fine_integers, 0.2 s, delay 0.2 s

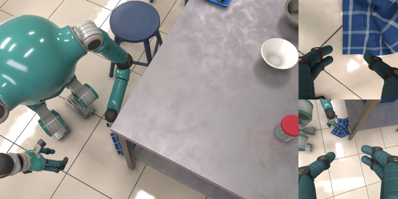R 447 -169 685, 8 52 -85, 98 14 17, 50, tips 0 -34 145, 12 33 146, -12 33 147. L 331 143 97, 0 1 -100, 89 -45 0, 59, tips 0 39 145, 12 -38 146, -12 -38 147. Camera 852 -93 1723, -29 29 -91, 70 72 0
44660,-16939,68534,-17722,-21429,-6688,4969,0,-3392,14520,1152,3261,14621,-1151,3314,14658,33109,14252,9750,-26665,-16499,-10,5950,0,3898,14544,1151,-3752,14642,-1152,-3771,14689

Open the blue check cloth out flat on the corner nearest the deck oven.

44663,-16937,68511,-17721,-21428,-6688,4928,0,-3401,14516,1152,3222,14587,-1151,3292,14716,33027,13643,5168,-26510,-16800,-84,5010,0,3398,14544,1151,-3252,14642,-1152,-3271,14689
